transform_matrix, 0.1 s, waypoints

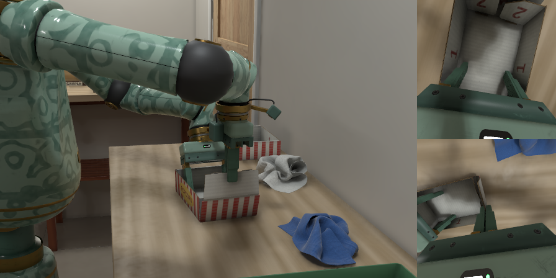R 451 -125 104, -1 0 -100, 6 -100 0, 1. L 443 15 17, 3 -43 -90, -100 -6 0, 80. Base. Camera 144 -1097 443, 25 94 -25, 97 -25 1
right matrix: 0.998 0.059 -0.007 0.451 0.059 -0.998 -0.001 -0.125 -0.007 0.001 -1.000 0.104; gripper: 0.001
left matrix: 0.055 -0.998 0.026 0.443 -0.903 -0.061 -0.426 0.015 0.427 0.000 -0.904 0.017; gripper: 0.080
base: 0.000 0.000 0.000

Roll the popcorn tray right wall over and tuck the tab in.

right matrix: 0.998 0.061 -0.005 0.452 0.061 -0.998 -0.002 -0.114 -0.005 0.002 -1.000 0.108; gripper: 0.000
left matrix: 0.054 -0.998 0.029 0.442 -0.905 -0.061 -0.421 0.015 0.422 -0.003 -0.907 0.007
